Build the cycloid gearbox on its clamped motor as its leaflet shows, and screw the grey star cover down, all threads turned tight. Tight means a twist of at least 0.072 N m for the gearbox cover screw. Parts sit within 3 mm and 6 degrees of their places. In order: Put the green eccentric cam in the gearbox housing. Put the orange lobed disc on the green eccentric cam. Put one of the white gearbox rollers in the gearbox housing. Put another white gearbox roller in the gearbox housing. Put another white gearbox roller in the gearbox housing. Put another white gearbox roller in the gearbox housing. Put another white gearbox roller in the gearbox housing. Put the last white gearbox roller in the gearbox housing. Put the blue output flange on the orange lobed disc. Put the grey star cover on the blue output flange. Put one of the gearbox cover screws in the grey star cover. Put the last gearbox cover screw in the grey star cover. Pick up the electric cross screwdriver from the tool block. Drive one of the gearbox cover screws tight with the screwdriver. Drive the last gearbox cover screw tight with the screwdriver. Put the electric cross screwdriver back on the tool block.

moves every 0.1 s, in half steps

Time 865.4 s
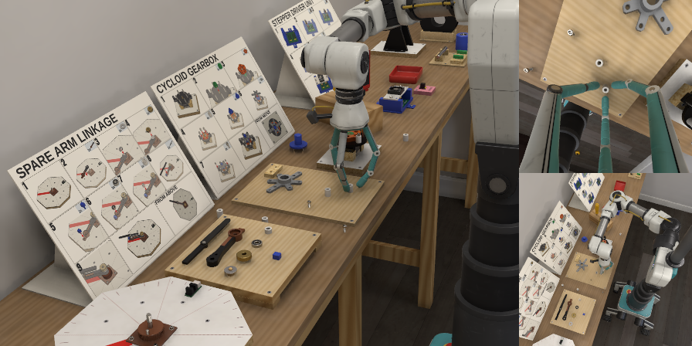C526 R541688610500600500545500589027t500480699i517510699m482510699e575608692

hold
Rt500504500i496498500m504498500
hold
Ri496498500
Rt500504500i496498500m504498500
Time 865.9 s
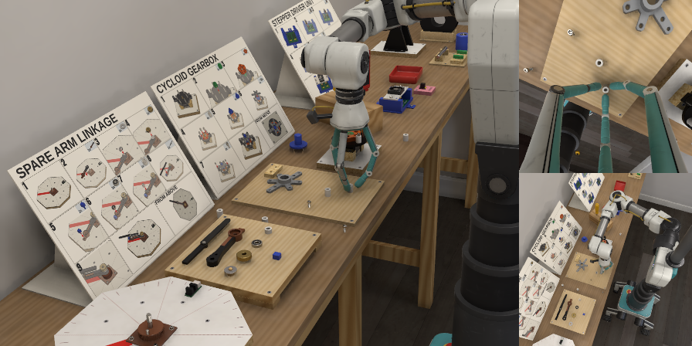C526 R541688610500600500545500589019t500484699i513508699m486508699e575608692

Ri496498500
Rt500504500i496497500m504498500
Rt500504500i496497500m504498500
Ri496497500
Rt500501500i497498499m503498499
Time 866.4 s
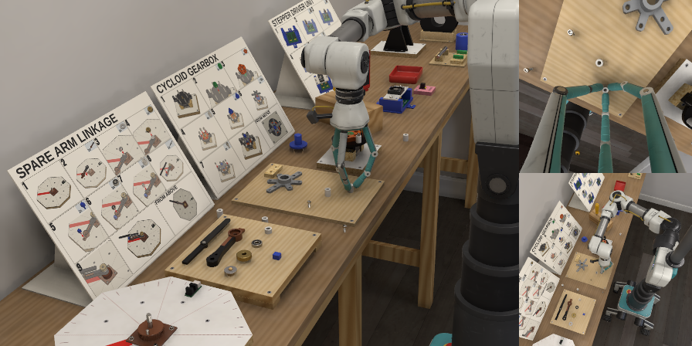C526 R541688610500600500545500589011t500488700i510506700m489506700e575608692

Rt500505498i491495496m508495496
Rt500507497i490494495m510494495
hold
hold
